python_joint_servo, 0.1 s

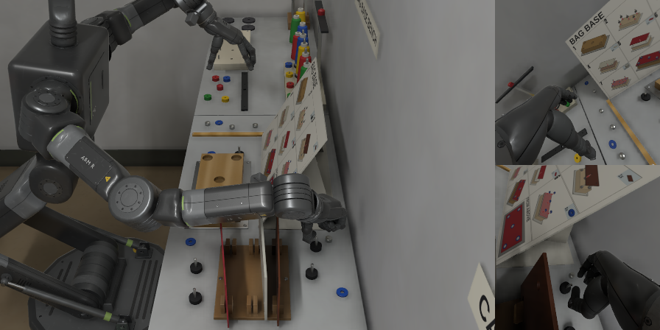R joints 79 42 -43 47 90 -77 -55, 662 -371 48, 5 6 -100, 64 76 8, 9, tips 17 30 106, 18 64 108, 6 43 74, -10 40 66, -21 39 60. L joints 114 50 -78 127 76 -94 75, 446 160 194, 0 0 -100, -100 0 0, 96, tips 15 12 123, 21 -106 124, 4 -106 125, -13 -107 122, -28 -104 102. Torso joints 184. Base. Camera 553 -1246 862, -4 81 -58, 100 3 -2
right.servo_j([1.382, 0.731, -0.757, 0.826, 1.566, -1.349, -0.953])
right.gripper.move(0.009)
right.move_thumb(0.017, 0.030, 0.106)
right.move_index(0.018, 0.064, 0.108)
right.move_middle(0.006, 0.043, 0.074)
right.move_ring(-0.010, 0.040, 0.066)
right.move_little(-0.021, 0.039, 0.060)
left.servo_j([1.991, 0.879, -1.358, 2.222, 1.319, -1.642, 1.307])
left.gripper.move(0.096)
left.move_thumb(0.015, 0.012, 0.123)
left.move_index(0.021, -0.106, 0.124)
left.move_middle(0.004, -0.106, 0.125)
left.move_ring(-0.013, -0.107, 0.122)
left.move_little(-0.028, -0.104, 0.102)
torso.move(0.184)
base.move(0.000, 0.000, 0.000)

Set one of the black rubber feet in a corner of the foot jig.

right.servo_j([1.378, 0.733, -0.756, 0.834, 1.567, -1.348, -0.949])
right.move_thumb(0.017, 0.029, 0.106)
right.move_index(0.017, 0.064, 0.108)
right.move_ring(-0.011, 0.040, 0.066)
right.move_little(-0.021, 0.039, 0.059)
